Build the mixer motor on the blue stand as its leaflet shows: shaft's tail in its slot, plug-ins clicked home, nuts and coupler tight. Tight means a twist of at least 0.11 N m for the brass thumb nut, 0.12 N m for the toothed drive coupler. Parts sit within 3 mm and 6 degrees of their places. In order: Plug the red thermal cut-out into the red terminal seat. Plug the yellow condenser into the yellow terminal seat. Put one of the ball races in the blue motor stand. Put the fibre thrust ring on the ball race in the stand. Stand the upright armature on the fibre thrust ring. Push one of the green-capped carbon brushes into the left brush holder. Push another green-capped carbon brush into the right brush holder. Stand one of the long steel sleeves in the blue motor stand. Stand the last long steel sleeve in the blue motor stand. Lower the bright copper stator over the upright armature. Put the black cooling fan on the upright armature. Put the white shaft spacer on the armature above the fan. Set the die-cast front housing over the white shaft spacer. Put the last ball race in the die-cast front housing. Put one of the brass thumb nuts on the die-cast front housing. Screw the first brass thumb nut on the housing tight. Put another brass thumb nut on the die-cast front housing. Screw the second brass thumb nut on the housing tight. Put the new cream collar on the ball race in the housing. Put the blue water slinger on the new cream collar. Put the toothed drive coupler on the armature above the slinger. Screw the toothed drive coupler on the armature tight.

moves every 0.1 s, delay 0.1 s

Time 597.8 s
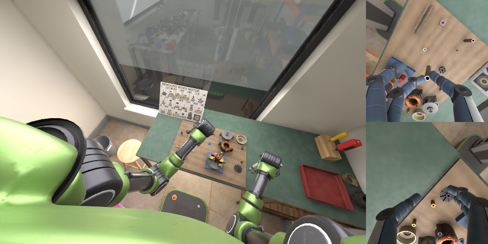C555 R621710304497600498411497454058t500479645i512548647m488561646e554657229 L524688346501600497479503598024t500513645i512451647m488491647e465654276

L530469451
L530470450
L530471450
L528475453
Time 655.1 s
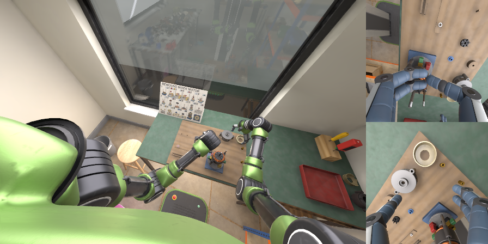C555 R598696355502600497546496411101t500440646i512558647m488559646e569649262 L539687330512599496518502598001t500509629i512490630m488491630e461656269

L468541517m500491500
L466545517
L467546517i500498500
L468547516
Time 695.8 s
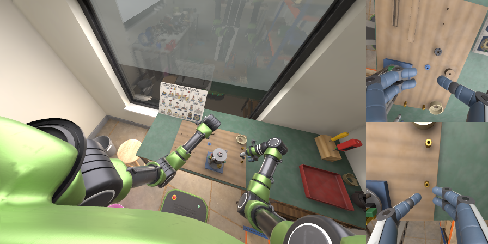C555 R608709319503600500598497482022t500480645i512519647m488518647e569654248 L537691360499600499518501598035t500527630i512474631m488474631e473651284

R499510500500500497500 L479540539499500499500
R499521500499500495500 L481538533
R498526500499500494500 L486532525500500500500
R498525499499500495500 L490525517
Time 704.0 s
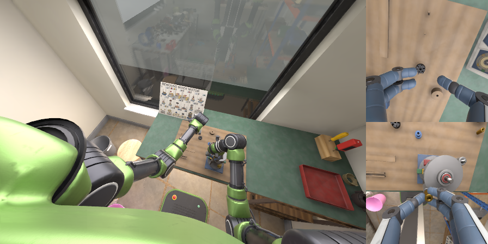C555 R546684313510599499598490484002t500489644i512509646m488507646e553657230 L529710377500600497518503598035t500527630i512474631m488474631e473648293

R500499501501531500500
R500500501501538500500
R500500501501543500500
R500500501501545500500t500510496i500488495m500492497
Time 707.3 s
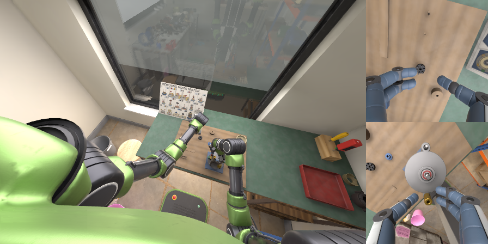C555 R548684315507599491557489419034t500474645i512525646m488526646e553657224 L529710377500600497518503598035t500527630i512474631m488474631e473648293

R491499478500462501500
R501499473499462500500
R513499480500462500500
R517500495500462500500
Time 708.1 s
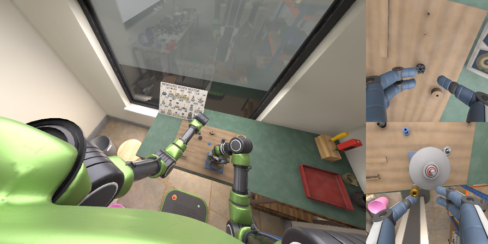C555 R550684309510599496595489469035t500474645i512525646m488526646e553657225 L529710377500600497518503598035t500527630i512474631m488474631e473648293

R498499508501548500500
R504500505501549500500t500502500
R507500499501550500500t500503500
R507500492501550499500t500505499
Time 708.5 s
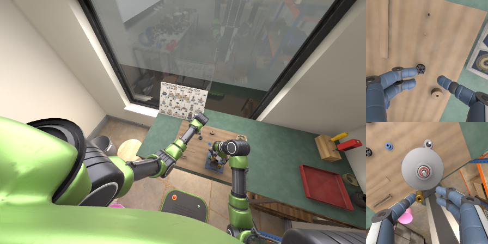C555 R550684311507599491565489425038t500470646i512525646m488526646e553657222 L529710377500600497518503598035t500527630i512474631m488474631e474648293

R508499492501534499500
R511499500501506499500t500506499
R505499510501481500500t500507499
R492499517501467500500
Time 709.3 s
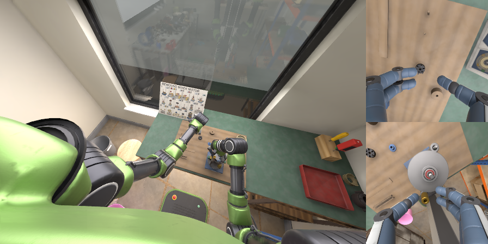C555 R547684312509599493574489434033t500475645i512525646m488526646e553657224 L529710377500600497518503598035t500527630i512474631m488474631e473648292

R512499479500462501500t500499500
R517499494500462501500
R512500506500477501500
R502500510500505500500
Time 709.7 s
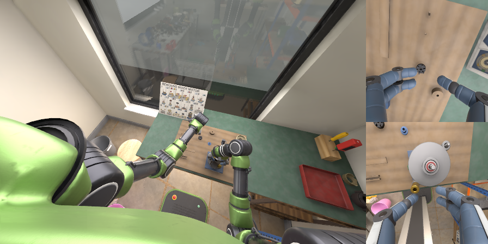C555 R550684308510599498596489473034t500474645i512525646m488526646e553657224 L529709377500600497518503598035t500527630i512474631m488474631e473648294

R494500508499530500500
R493499507500544499500
R498499507501548499500
R504500505501549499500
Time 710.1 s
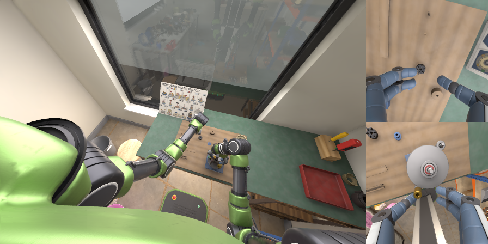C555 R549684310509599493583489446037t500472646i512525646m488526646e554657224 L529709377500600497518503598035t500527630i512474631m488474631e474648294

R507500500501550500500t500504500
R508499492501550500500
R509499492502534500500t500506499
R511499500501506499500t500507499
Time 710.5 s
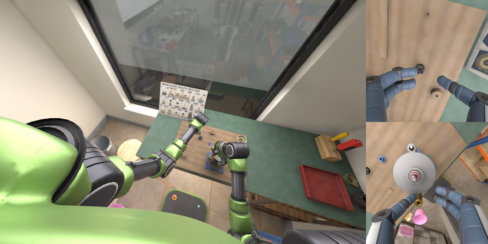C555 R551684309504599489541489409038t500470646i512525646m488526646e553657219 L529710377500600497518503598035t500527630i512474631m488474631e473648292

R505499510501481499500t500507499
R491499518500468500500
R480500512500463500500t500499500
R474500498500462500500t500497500
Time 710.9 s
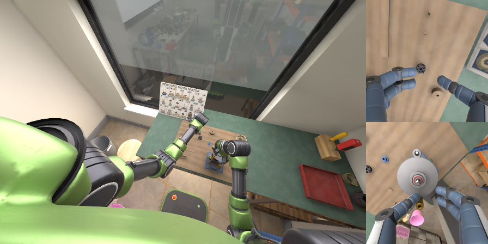C555 R551684314506599491557489419031t500477645i512525646m488526646e553657223 L529710377500600497518503598035t500527630i512474631m488474631e473648293

R483499482500462500500
R499499473500462501500
R513499479500462501500
R518499494500462501500
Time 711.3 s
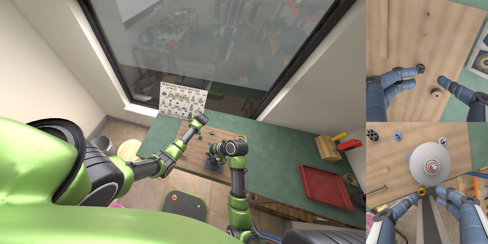C555 R547684308510599495587489453034t500474645i512525646m488526646e553657222 L529710377500600497518503598035t500527630i512474631m488474631e473648292

R512500506500477500500
R501500510500505500500
R494500508499530500500
R493499508500543500500
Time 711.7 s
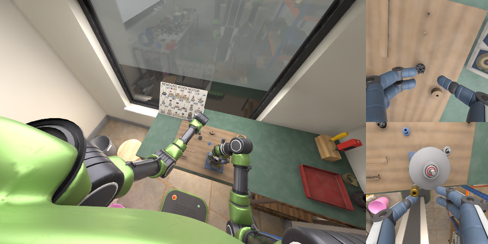C555 R550684309510599496595489469035t500474645i512525646m488526646e553657225 L529710377500600497518503598035t500527630i512474631m488474631e473648293

R498499508501548499500
R504500505501549499500t500502500
R507500499501550500500t500503500
R507500492501550500500t500505499
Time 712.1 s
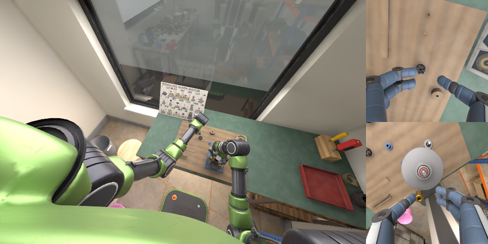C555 R550684311507599491565488425038t500470646i512525646m488526646e554657222 L529710377500600497518503598035t500527630i512474631m488474631e474648293

R508499492501534500500t500506499
R511499500501506499500t500507499
R511499506501488499500t500507499
R507499507501487500500t500505499
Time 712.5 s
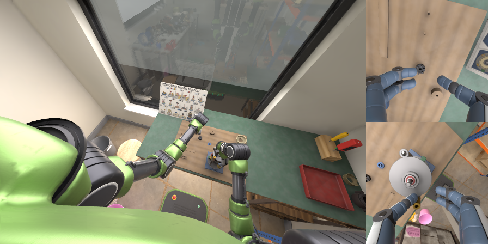C555 R553684310504599490539489409034t500475645i512525646m488526646e553657218 L529710377500600497518503598035t500527630i512474631m488474631e473648293

Rt500499500
R500499501500498500500
Rt500497500
R499499499t500498500
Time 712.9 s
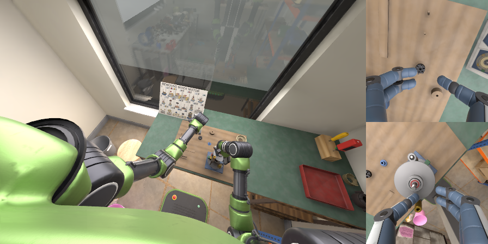C555 R554684311505599491547489413033t500475645i512525646m488526646e553657220 L529710377500600497518503598035t500527630i512474631m488474631e473648293

R498499500500498500500
R490500506500487500500
R480500509500474500500
R475500501500465500500
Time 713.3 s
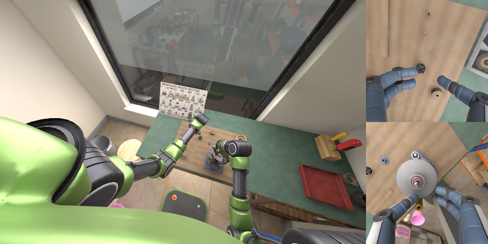C555 R552684313506599491554489417035t500474645i512525646m488526646e553657222 L529710377500600497518503598035t500527630i512474631m488474631e473648293

R477500488500462500500
R491500477500461500500
R507499475500461500500
R516499487500462501500
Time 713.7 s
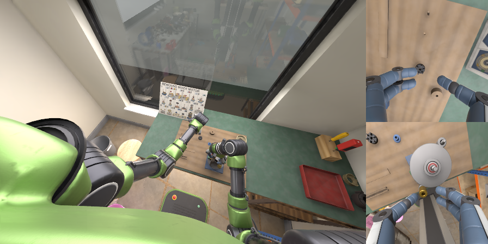C555 R547684309510599495585489449035t500474645i512525646m488526646e553657222 L529710377500600497518503598035t500527630i512474631m488474631e473648292

R516499501500467501500
R506500509500491500500
R497500509499518500500
R493500506500538500500
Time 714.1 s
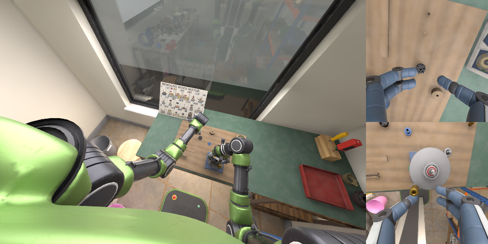C555 R551684309510599497596489475035t500474645i512525646m488526646e553657225 L529710377500600497518503598035t500527630i512474631m488474631e473648293

R495499507501547500500
R501499507501549499500
R506499504501550500500t500503500
R508500497501550500500
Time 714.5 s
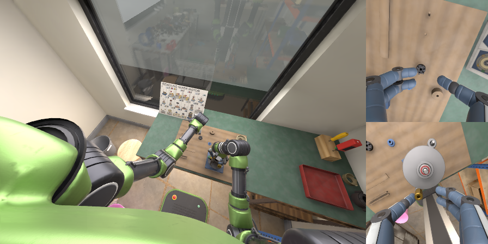C555 R550684311508599492571489430039t500470646i512525646m488526646e554657223 L529710377500600497518503598035t500527630i512474631m488474631e474648294

R508500491501545500500t500506499
R510499495501520499500t500507499
R509499504501493499500t500507499
R499499513501473499500t500506499
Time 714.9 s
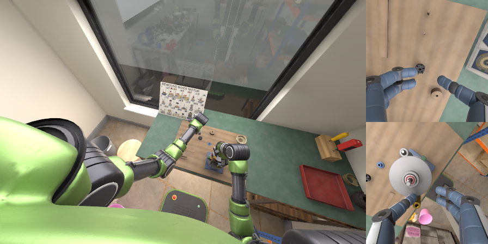C555 R552684309504599490538489408035t500473646i512525646m488526646e553657217 L529710377500600497518503598035t500527630i512474631m488474631e473648293

R485499517500465500500t500501500
R476500505500462500500t500498500
R477500490500461500500
R491500477500462500500
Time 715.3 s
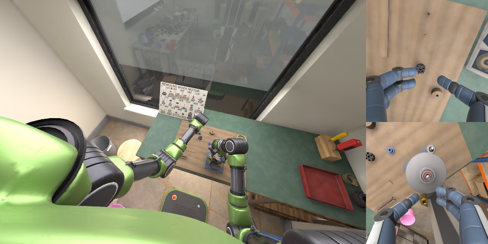C555 R548684313508599493571489431033t500475645i512525646m488526646e553657224 L529710377500600497518503598035t500527630i512474631m488474631e473648293

R507499474500462501500
R516499486500462501500
R516499501499467501500
R507499509499491500500
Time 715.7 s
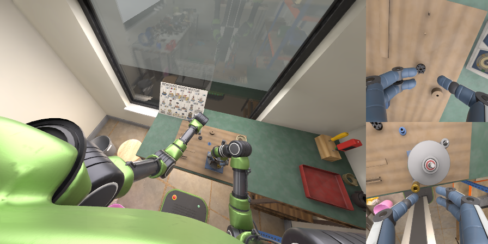C555 R550684307510599498595489470034t500474645i512525646m488526646e553657222 L529709377500600497518503598035t500527630i512474631m488474631e473648293

R497500509499518500500
R493500507500538500500
R494499508501546499500
R500499508502549499500
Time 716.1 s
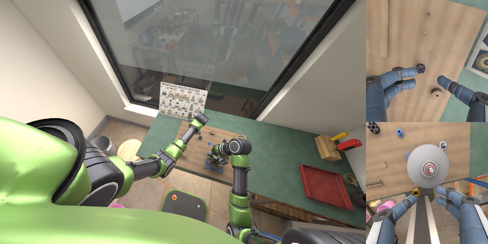C555 R550684309509599494588489453035t500473645i512525646m488526646e553657224 L529709377500600497518503598035t500527630i512474631m488474631e473648294

R506500505501550499500t500501500
R509500497501550500500t500503500
R509500491501545500500t500505499
R510499495502521500500t500506499
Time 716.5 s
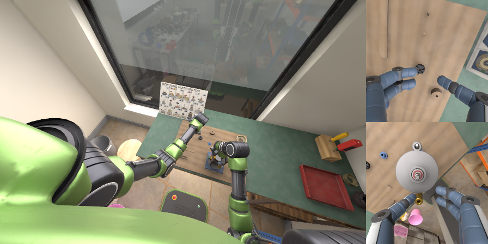C555 R551684310505599490548488413039t500470646i512525646m488526646e553657220 L529710377500600497518503598035t500527630i512474631m488474631e473648292

R509499504501493499500t500507499
R499499513501473499500
R485499517500464500500t500502500
R476499505500462500500t500499500
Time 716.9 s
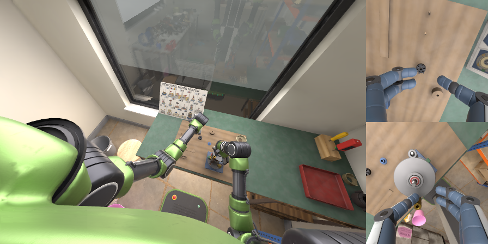C555 R552684312506599491554489416032t500476645i512525646m488526646e553657221 L529709377500600497518503598035t500527630i512474631m488474631e473648293

R477499490500462500500t500498500
R492500477500462500500
R507499474500462501500
R516499486500462501500
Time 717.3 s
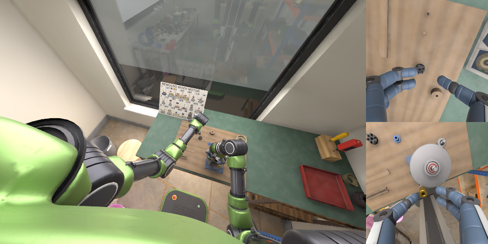C555 R547684309510599495585489449034t500474645i512525646m488526646e553657222 L529710377500600497518503598035t500527630i512474631m488474631e473648292

R516499501500467500500
R507500509499490500500
R497500509499518500500
R492500507500538500500
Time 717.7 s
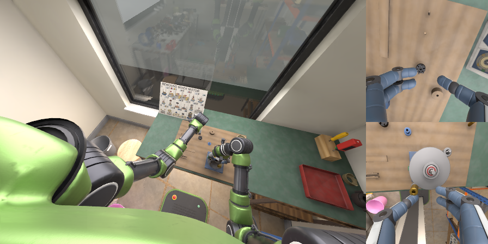C555 R551684309510599497596489475034t500474645i512525646m488526646e553657225 L529710377500600497518503598035t500527630i512474631m488474631e473648293

R494499508501547500500
R500499507501549500500
R506500504501550500500t500501500
R509500497501550499500t500503500
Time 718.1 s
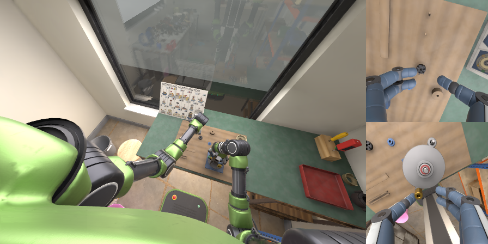C555 R550684311507599492571489430038t500470646i512525646m488526646e554657223 L529710378500600497518503598035t500527630i512474631m488474631e474648294

R509500492501545499500t500505499
R510499496501520499500t500507499
R510499504501493500500
R499499513501473500500t500506499
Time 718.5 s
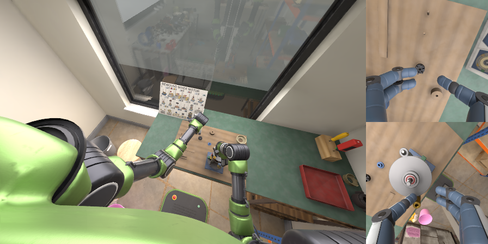C555 R552684309504599490538489408036t500473646i512525646m488526646e553657217 L529710377500600497518503598035t500527630i512474631m488474631e473648293

R485499517501465500500t500502500
R476499505500462500500t500499500
R477499489500461500500t500498500
R491500477500462500500
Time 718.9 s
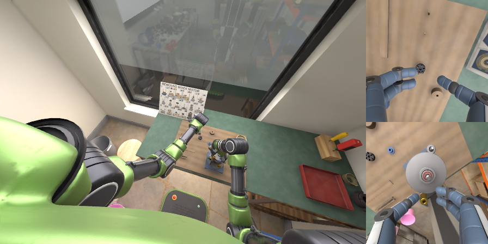C555 R548684313508599493571489431033t500476645i512525646m488526646e553657224 L529710377500600497518503598035t500527630i512474631m488474631e473648293

R506499474500462500500
R512499487500462500500
R509499502500467500500
R503500511499491501500
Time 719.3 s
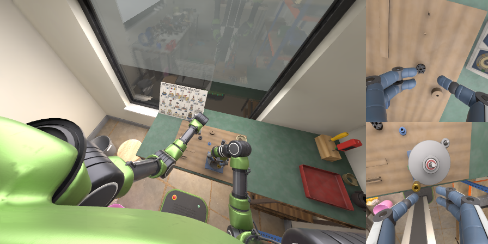C555 R549684307511599498595489470034t500474645i512525646m488526646e553657222 L529709377500600497518503598035t500527630i512474631m488474631e473648293

R498500512499518500500
R497500507500538500500
R498499504501546500500
R502499501501548500500
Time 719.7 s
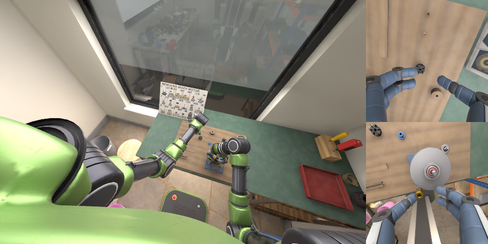C555 R549684310510599495587489453036t500472645i512525646m488526646e553657224 L529710377500600497518503598035t500527630i512474631m488474631e473648293

R505499500501549500500t500502500
R507499497501549500500
R509500495501545500500t500505499
R511500498501520499500t500506499
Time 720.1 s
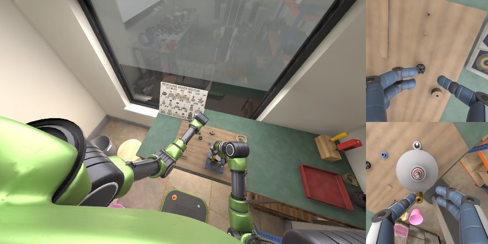C555 R550684310505599490548489413039t500470646i512525646m488526646e553657220 L529710377500600497518503598035t500527630i512474631m488474631e473648293

R513500502501495499500t500507499
R510499504501485499500
Rt500500501
R501499502500496500500t500498500
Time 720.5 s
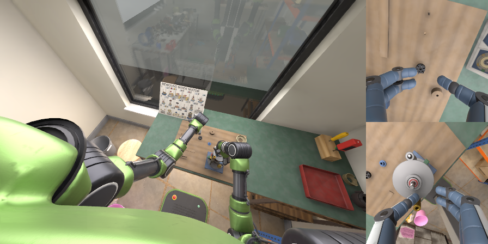C555 R554684311506599491547490412032t500476645i512525646m488526646e552657220 L529710377500600497518503598035t500527630i512474631m488474631e473648293

hold
hold
hold
R489500505500487500500
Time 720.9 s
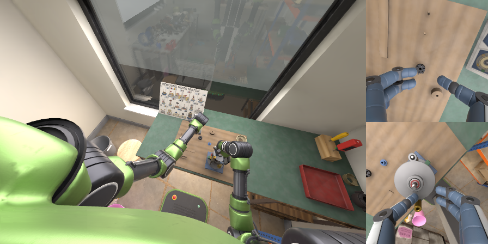C555 R554684311506599491549489413034t500474645i512525646m488526646e553657220 L529710377500600497518503598035t500527630i512474631m488474631e473648293

R479500509500474500500
R474500502500465500500
R476499488500463500500
R491499477500462501500
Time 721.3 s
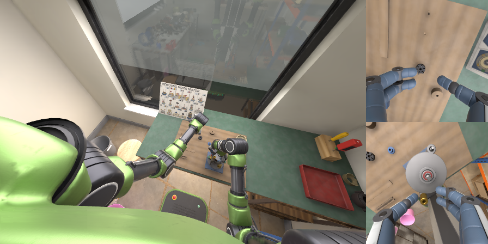C555 R548684313509599493572489431034t500474645i512525646m488526646e553657224 L529710377500600497518503598035t500527630i512474631m488474631e473648293

R506499475500462501500
R512499487500462501500
R509500502499467500500
R503500511499490500500
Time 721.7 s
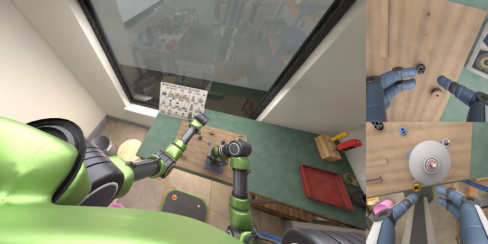C555 R549684307510599498595490469034t500474645i512525646m488526646e553657222 L529709377500600497518503598035t500527630i512474631m488474631e473648293

R499500511499518500500
R497500507500538500500
R498499504501546500500
R502499502501549500500
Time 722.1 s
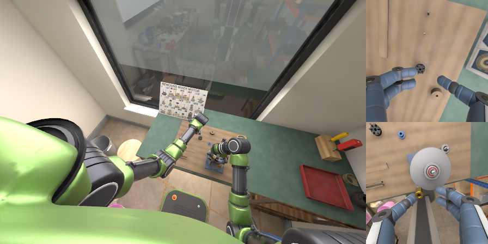C555 R549684310509599494588489453036t500472645i512525646m488526646e553657225 L529710377500600497518503598035t500527630i512474631m488474631e473648293

R505499500501549500500t500502500
R507499497501549500500
R508500494501544499500t500505499
R511500497501520499500t500506499
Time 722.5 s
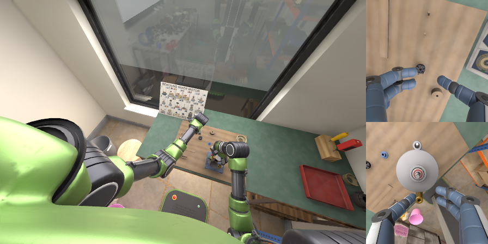C555 R550684310505599490548489413039t500470646i512525646m488526646e553657220 L529710377500600497518503598035t500527630i512474631m488474631e473648293

R511500503501493499500t500507499
R500499511501473500500
R486499514500465500500t500501500
R477499504500462500500t500498500
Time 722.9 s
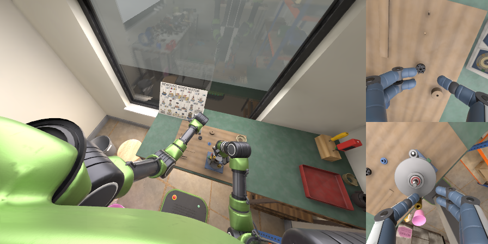C555 R552684312506599491554490416032t500476645i512525646m488526646e553657221 L529710377500600497518503598035t500527630i512474631m488474631e473648293

R477499489500461500500
R491499477500462500500
R506499474500462500500
R512499487500462500500
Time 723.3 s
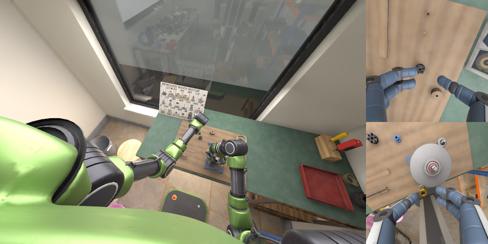C555 R547684309510599495585489449034t500474645i512525646m488526646e553657222 L529710377500600497518503598035t500527630i512474631m488474631e473648292

R509500502499467501500
R503500511499490501500
R499500511499518500500
R497500507500538500500
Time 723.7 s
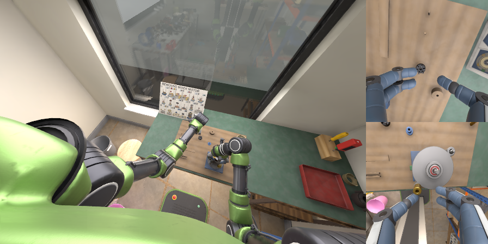C555 R550684309510599497596490475034t500474645i512525646m488526646e553657226 L529710377500600497518503598035t500527630i512474631m488474631e473648293

R498499504501546500500
R502499502501549500500
R505499501501549500500t500502500
R507500497501549499500
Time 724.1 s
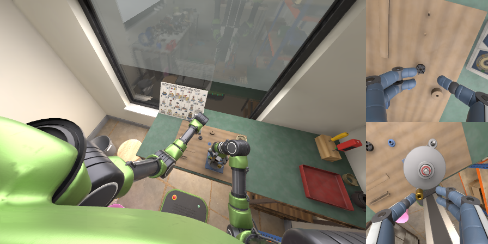C555 R549684311507599492571489430038t500471646i512525646m488526646e553657223 L529710377500600497518503598035t500527630i512474631m488474631e473648293

R509500495501544499500t500505499
R512500498501520500500t500506499
R512499503501493500500t500507499
R500499511501473500500
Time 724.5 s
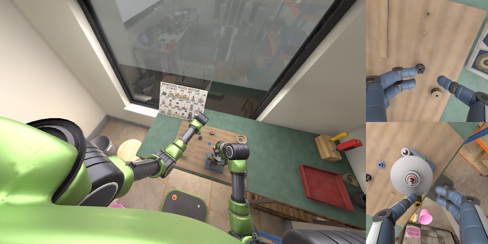C555 R552684310504599490538489408035t500474645i512525646m488526646e553657218 L529710377500600497518503598035t500527630i512474631m488474631e473648293

R485499514500465499500t500501500
R476500504500462499500t500498500
R476499489500461500500
R491499477500462500500
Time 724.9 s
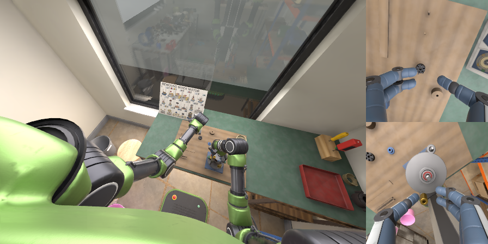C555 R548684313509599493571489431033t500475645i512525646m488526646e553657224 L529710377500600497518503598035t500527630i512474631m488474631e473648293

R506499474500462501500
R512499487500462501500
R510500502499467501500
R503500511499490500500
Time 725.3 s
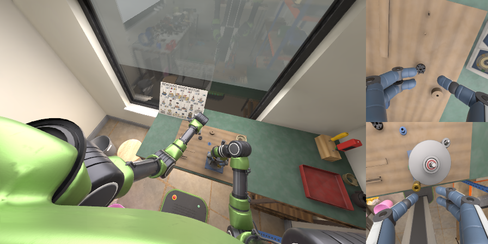C555 R549684307510599498595490470035t500474645i512525646m488526646e553657222 L529709377500600497518503598035t500527630i512474631m488474631e473648293

R499500511499518500500
R497499507500538500500
R498499505501546500500
R501499502501549500500
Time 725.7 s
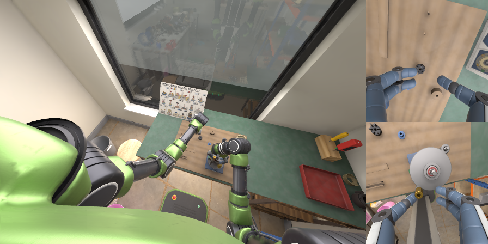C555 R549684310509599494588489453037t500472646i512525646m488526646e553657224 L529710377500600497518503598035t500527630i512474631m488474631e473648293

R505499500501549499500t500503500
R507500496501549499500
R509500494501544499500t500505499
R511500497501521500500t500507499
